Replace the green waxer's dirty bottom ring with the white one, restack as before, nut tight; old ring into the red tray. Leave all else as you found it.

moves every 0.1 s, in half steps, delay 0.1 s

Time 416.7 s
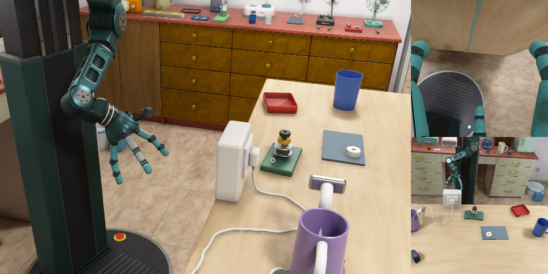C527 R462655505551581472441510420148t500416653i573542653m427542653e434570558

hold
R494500492500504503500t500506500i495497500m505497500
R486502480503510506500t500512500i490494500m510494500
R472500465506518511500t500511500i490494500m510494500
R461500451507526515500t500509500i491495500m509495500
R454498444506532517500t500506500i491495500m509495500
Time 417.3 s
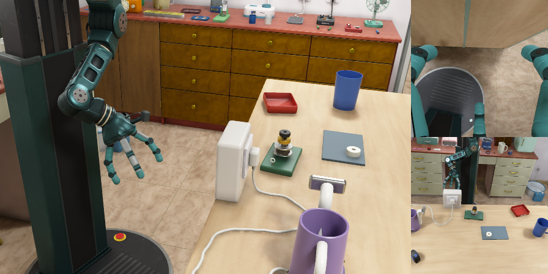C527 R457655499544585470433509426128t500427653i563536653m437536653e434570557

R451496447506534517500t500505500i491495500m509495500
R450492449507534515500t500505500i491495500m509495500
R451490450506534514500t500507500i491495500m509495500
R450488451504534513500t500508500i491495500m509495500
R451486456506534511500t500508500i490494500m510494500
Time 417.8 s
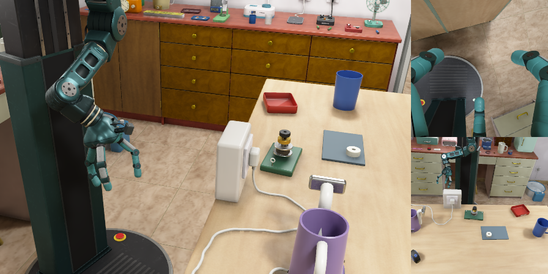C527 R444654485521591466413502451102t500437653i550529653m450529653e434571553

R451484458506536511500t500508500i490494500m510494500
R451482458504536510500t500508500i490494500m510494500
R451480461504536507500t500508500i490494500m510494500
R451478464503536506500t500508500i489494500m511494500
R453476465503536506500t500511500i490494500m510494500
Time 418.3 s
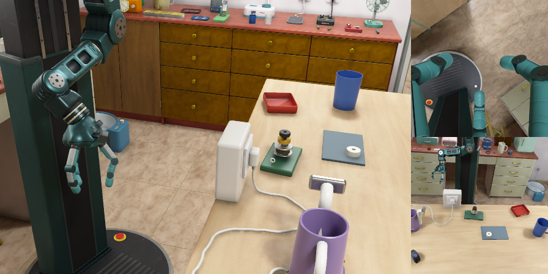C527 R430649474502594467402496482072t500449653i535520653m465520653e434572549

R454474467503536506500t500512500i495497500m505497500
R454474470501538504500t500513500i496498500m504498500
R457474472501538501500t500506499i498499499m502499499
R457470472500536500500t500512496i483490493m517490493
R459468474500536500500t500503500i499499500m501499500
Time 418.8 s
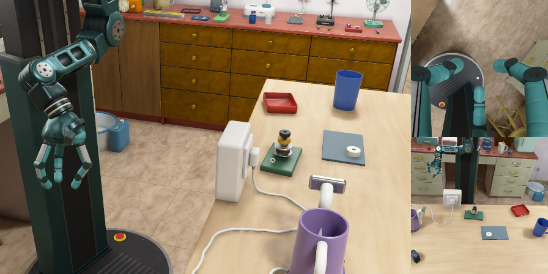C527 R417642466489595470401493516048t500465652i527516652m473516652e433573545

R460468475499538499500t500507499i492496498m508496498
R461470477497538497500t500499502i508504503m492504503
R461468477497536497500
R463466478497536494500
R464464479497536494500
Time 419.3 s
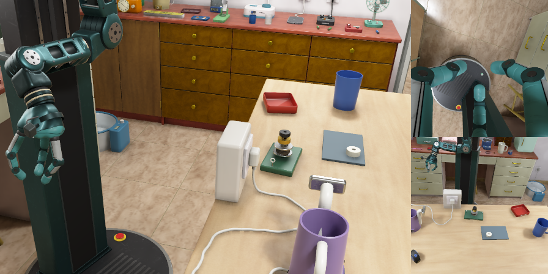C527 R406634460482595474412496548042t500469652i525514652m475514652e432573542

R464464479496536493500
R466464481493536493500
R467464482493536493500
R470462482493534490500
R470460482491534489500
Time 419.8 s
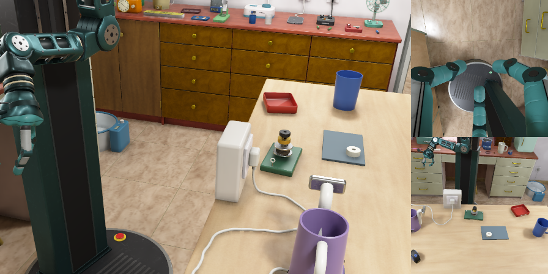C527 R397624455480595476433505574045t500469653i526515652m474515652e431574538

R470460482491534489500
R471458481491534489500
R473458482488532489500
R474456483487532488500
R479462485487528488500
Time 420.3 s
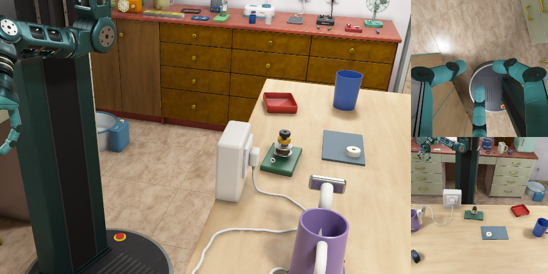C527 R390613450483595473460519590045t500469653i526515652m474515652e429574535

R483470489490520490500
R490482493494512494500
hold
R500498500
hold
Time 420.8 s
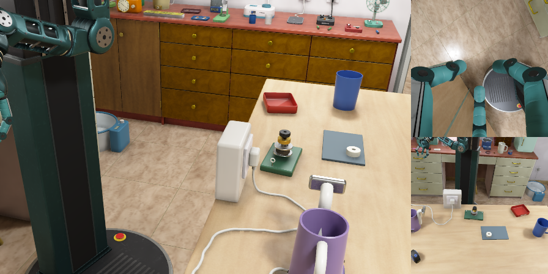C527 R386607448485594469474526593045t500469653i526515652m474515652e428574533

R500500500
B500500502
B500500509
B500500519
B500500529
R503500500 B500500537
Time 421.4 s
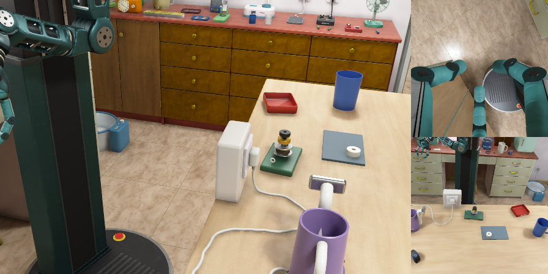C527 R389607447486594469471526592045t500469653i526515652m474515652e428574534

B500500545
B500500552
B500500559
B500500566
B500500572
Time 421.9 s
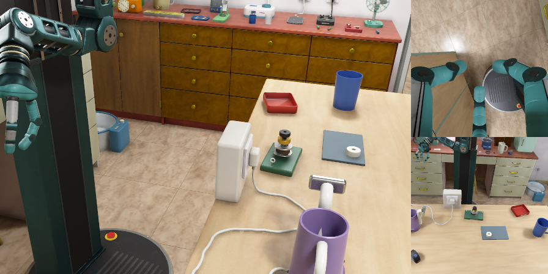C527 R406607445492594467456526586045t500469653i526515652m474515652e430574537

B500500576
R501500501 B500500579
B500500581
B500500583
B500500584
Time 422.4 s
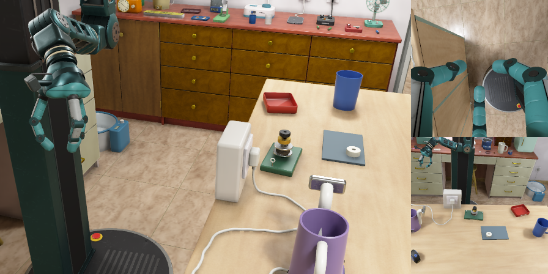C527 R434607447501594466433526570045t500469653i526515652m474515652e431574543

B500500583
B501500581
B501500579
B500500575
B500500570
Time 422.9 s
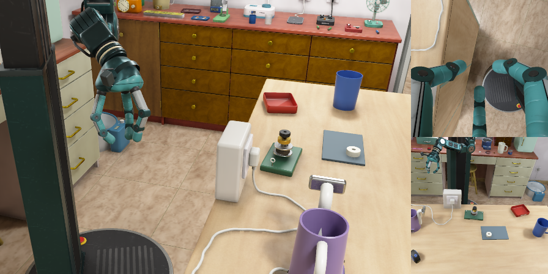C527 R462607459511594468416526547045t500469653i526515652m474515652e431574549

B500500563
B500500558
B500500551
B500500542
B500500534
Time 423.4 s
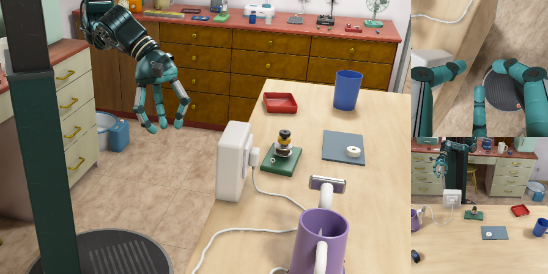C527 R480607473518594471407526526045t500469653i526515652m474515652e429574553

R499500499 B500500525
B500500516
B501500508
R500500497 B508500511
B522500525
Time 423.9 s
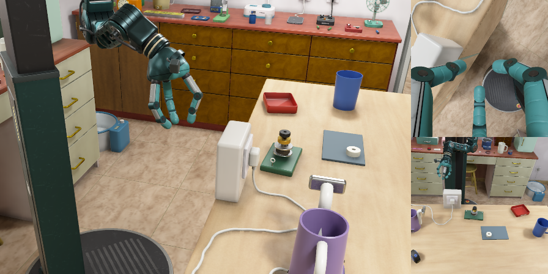C527 R486607479521594473405526518045t500469653i526515652m474515652e428574555

R506500503 B535501540
B538502545
B530501536
B515500516
R487498493 B511500503
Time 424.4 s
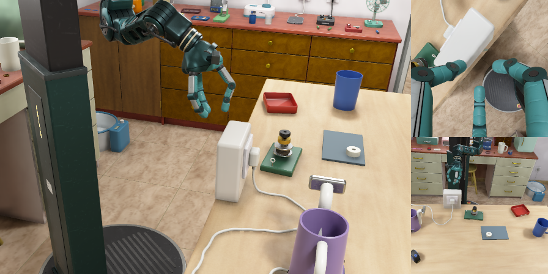C527 R508608497523594475404526506045t500469653i526515652m474515652e440574565

B519500500
B534500502
B547500504
B557500506
B561500507
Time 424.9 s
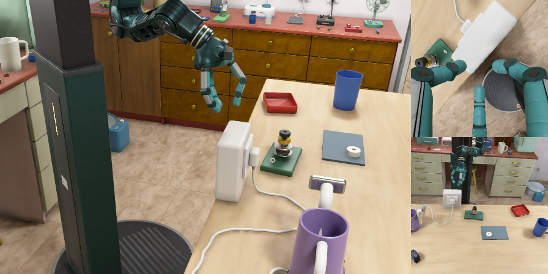C527 R516607504525594477404527506045t500469653i526515652m474515652e451574573

B561501507
B556501506
B548500504
B536500502
B522500502
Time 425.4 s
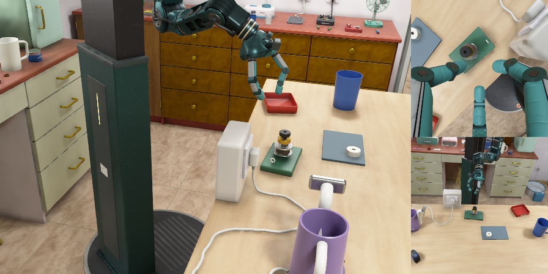C527 R544607526525594476404526503045t500469653i526515652m474515652e474574592

hold
hold
hold
hold
hold
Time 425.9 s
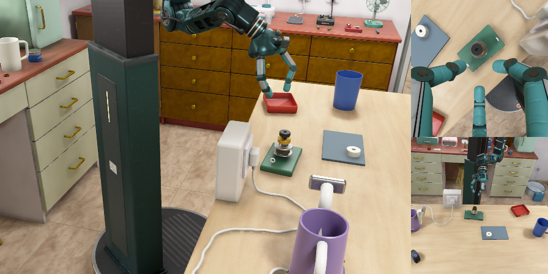C527 R548607530525594476404526503045t500469653i526515652m474515652e479574596

hold
hold
hold
hold
R503504494504506501500t500501500i499500500m501500500
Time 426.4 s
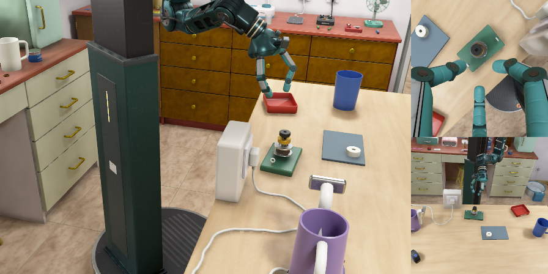C527 R548607530525594476403526503045t500469653i526515652m474515652e479574596

R510510493509514506500
R518518490511522508500
R521524487514526508500
R525530483516528510500
R527534481516528510500
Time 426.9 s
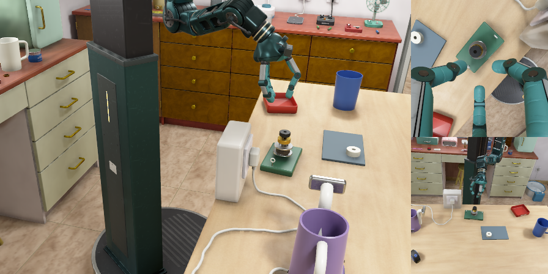C527 R551611528517597481404521519043t500470653i526515652m474515652e482574591

R525540483514528508500
R522542485514528508500
R515538490514528508500
R510532493514528508500
R504526496513524507500
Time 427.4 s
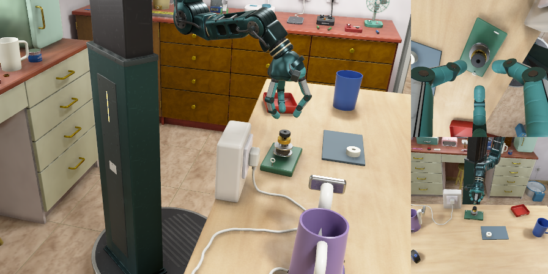C527 R556621524505600493411508545043t500470653i526515652m474515652e491572583

R503518497510518507500
hold
R500502500501502501500
hold
hold
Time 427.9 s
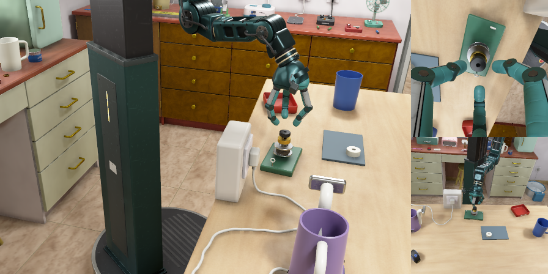C527 R557626523500600500418500557043t500470653i526515652m474515652e495571580

hold
R500498500
Re500514500
R500500500e500524500
Re500522500
R500500500
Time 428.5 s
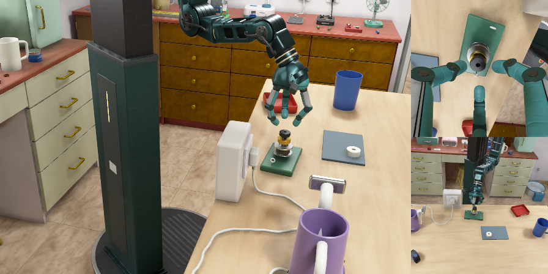C527 R557626523500600500418500557043t500470653i526515652m474515652e495574579

R500500500
hold
hold
R503512503
R504526504
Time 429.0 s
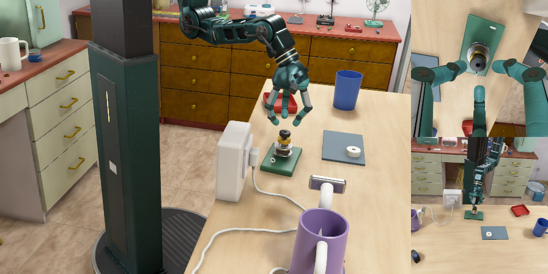C527 R557626523500600500418500557043t500470653i526515652m474515652e495575579

R504538504
R501542501
R500534500
R500522500
R500512500
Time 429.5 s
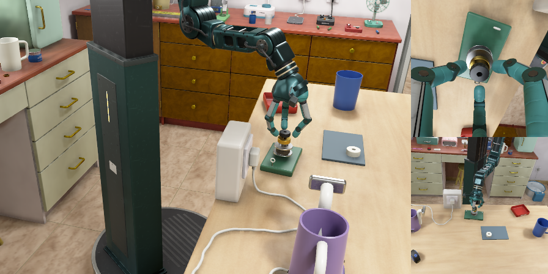C527 R558635524500600500418500557043t500470653i526515652m474515652e495575580

hold
hold
hold
R499500501500502500500t500505500i496498500m504498500
hold
R500500500t500505500i496497500m504498500
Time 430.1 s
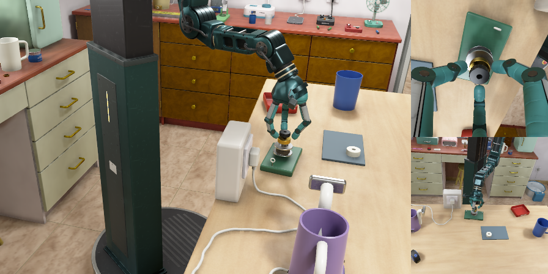C527 R558636524500600500418500557039t500472653i524514653m476514652e495575580

Rt500505500i496497500m504497500
Rt500505500i496497500m504498500
Rt500505500i496497500m504497500
Rt500501500i496497500m504497500
Ri500500499m504497500
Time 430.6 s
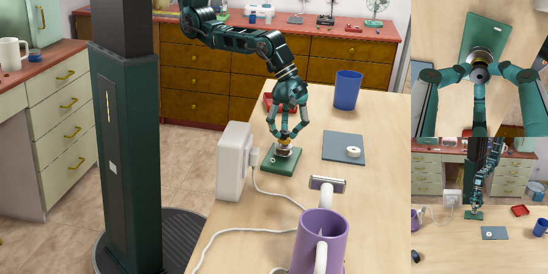C527 R558636524500600500418500557027t500478653i519511653m481511653e495575580

Rt500505498i495497498m504497498
Rt500514494i485491492m514492492
Rt500518492i479488489m519489489
R500500500500498500500
R500502500500486500500m517490490
R500506500500466500500
R499506501500438500500t500517492i480488489m519489489
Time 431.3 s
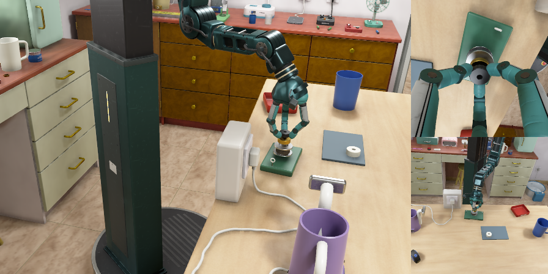C527 R558636524500600500416500554023t500480652i518510652m483510652e495575579

R499504501500416500500t500520490i476486486m522487486
R500504500500434500500t500522488i474484483m524486484
R500504500501470499500
R500502500501492501500t500522489
hold
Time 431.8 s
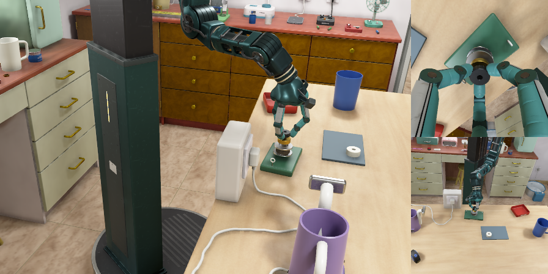C527 R558636524501600500400501508023t500480652i518510652m484509652e496573575

hold
R500502500500456500500
R499502501500412500500t500518491i478486487m521488487
R500502500501394501500t500516493i481488489m518489490
R500500500501394501500t500515493i483489490m516491491
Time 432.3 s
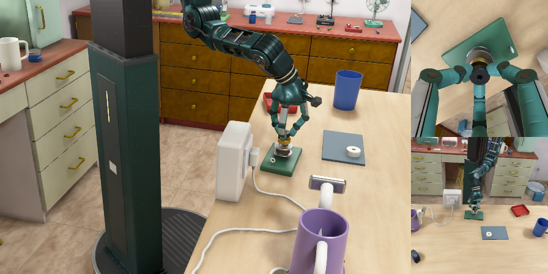C527 R558636524500600499403500477023t500480652i518510652m484509652e499572571

R500500500501392501500t500513494i484490491m515491492
R501500501500392500500t500513495i485490493m514492493
R501498501500392500500t500512495i486491493m513492493
R501498501501394501500i486491493m512492493
R503500500501392501500t500511495i487491493m512493494
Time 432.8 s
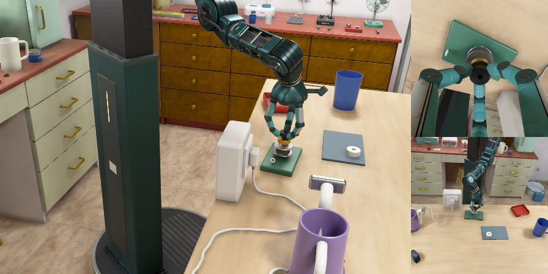C527 R557636524500600499465499406024t500480652i518510652m483510652e510562557

R501500501501392501500i487491493
R501498501500392500500i487491494
R501498501500394500500i488491494
R501500501500394500500i488491494m512493494
R503500503499392501500i488491494
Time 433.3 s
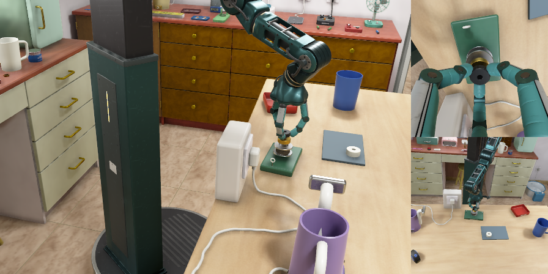C527 R557636524500600500558500419024t500480652i518510652m483510652e525549551

R503500503497390500500t500510496i488491494
R501500504499392499500i488491494
R500500503499392499500i488492494
R500500503497392500500i488492494
R501500504497392500500i488492494
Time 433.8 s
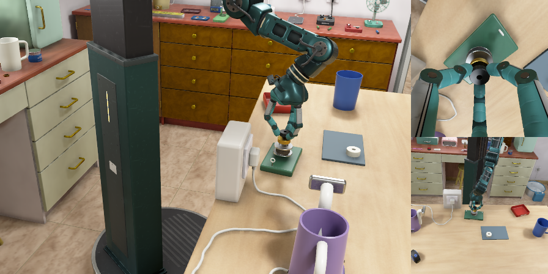C527 R558636524500600501600500503024t500480653i518510652m483510652e525556561

R500500503499392499500i488492494
R500500503499390499500i489492494
R500500503499392499500i489492494
R500500503499392499500i489492494
R500500503499392499500i489492494
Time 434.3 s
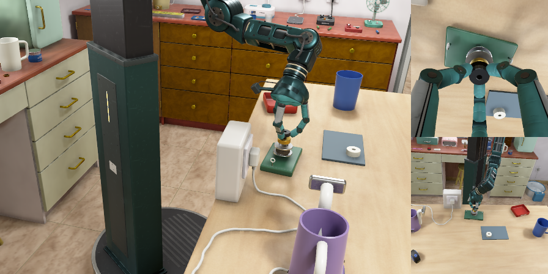C527 R558636524499600501553500585024t500479653i518510652m483510652e513568574

R500498503499390496500i489492494
R500498503499392496500t500508497i492494496m509494496
R500498503500396497500t500503499i497498499m503498499
R499498501500402497500t500499500i501500500m499500500
R500500500499434496500t500499500m499501500
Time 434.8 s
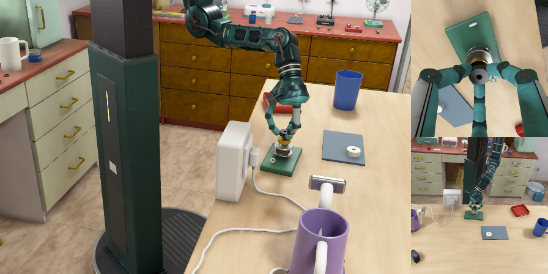C527 R558636524498600501460499592025t500479653i518510653m483510652e499574580

R500500500499476496500t500499500i501501500m498501500
R501498501500524497500t500498500i502501500m498501500
R501500501500564497500t500495500i505503500m496503500
R503500500499586499500t500496499i504502500
R503498500500592500500
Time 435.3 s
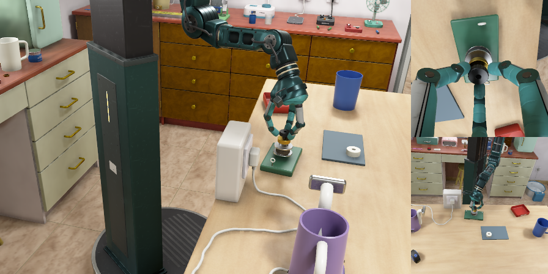C527 R557636524500600501454499589032t500475653i520512653m480512653e498574581

R503498500500594500500t500500499
R501498499500592500500
R501498499500588500500
R501500499500580500500
R501500499499558501500
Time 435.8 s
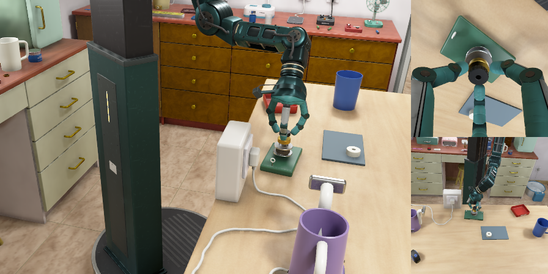C527 R557636524500600500535500594037t500473652i523513653m477513653e508570576

R500500500499534501500
R501498501500516500500
hold
R500500500
hold
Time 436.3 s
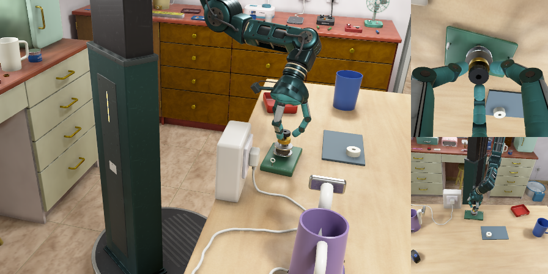C527 R558635524500600500561500579037t500473652i523513653m477513653e514567573

R500500500500502500500
R500500500500534500500
R501500501501576499500
R501500499501600499500
R500500497501606501500
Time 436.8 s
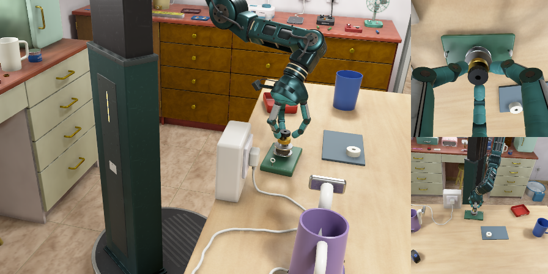C527 R558636524501600500585499553037t500473652i523513653m477513653e517565570

R499500499501606501500
R499498499500606500500
R500498500500606500500
R500498500500606500500
R499498499500606500500
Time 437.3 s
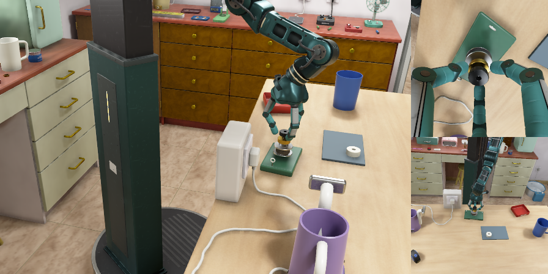C527 R558636524500600500591500459037t500473652i523513653m477513653e527552557

R499500499500606500500
R499500499501606499500
R499500501501606499500
R499500501501606499500
R499500501500606500500
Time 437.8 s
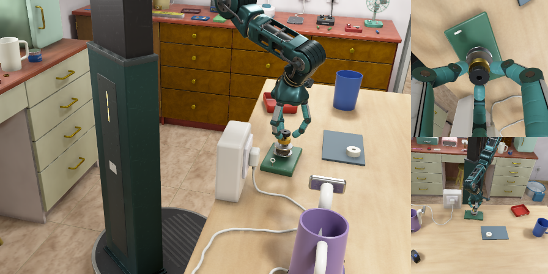C527 R558636524500600500517500402037t500473652i523513653m477513653e520553552

R497500500500606500500
R499500501501606499500
R499500501501606499500
R499500501500604500500
R499500501500606500500
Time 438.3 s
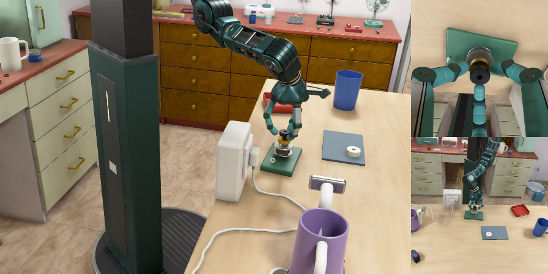C527 R558636524500600500428500430037t500473652i523513653m477513653e506566561

R500500503500606500500
R500502503500606500500
R500502500499604499500t500501500i498499500m502499500
R500500500499602499500t500505500i495497500m505497500
R501500501499598499500
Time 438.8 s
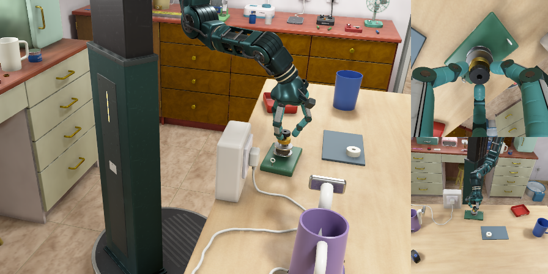C527 R557636524500600500402500519036t500473652i522513653m478513653e497573575

R501498501499574499500t500505500i495497500m505497500
Rt500505500i495497500m505497500
R501500501500508500500t500505500i499499499m502499500
Rt500502499i494497497m504498498
Rt500505497i490494494m509495495
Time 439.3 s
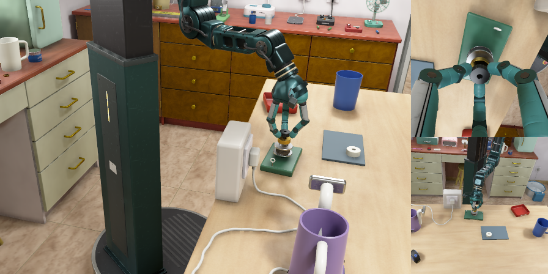C527 R558635524501600500418501558027t500479653i520511654m482511653e495575580

Rt500508496i486492493m512493493
Rm511494494
R500500500500492500500
R500500500501456501500
R497500500501420501500t500506497i489494495m509495496
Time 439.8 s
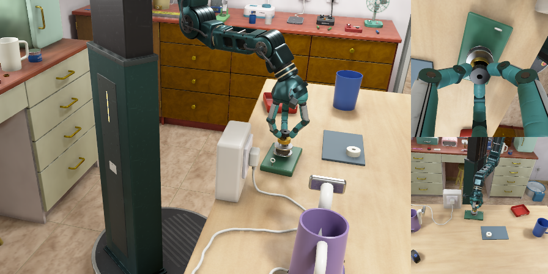C527 R558636524500600500415500553024t500479652i518511652m483510652e495575580

R499498499500400500500t500505498i491495496m507496497
R499498499500392500500i490494496m508496497
R499498499500390500500t500507497i489494495m509495496
R500498500500390500500t500508497i488493495m511494495
R500500500500390500500i488493494m511494495
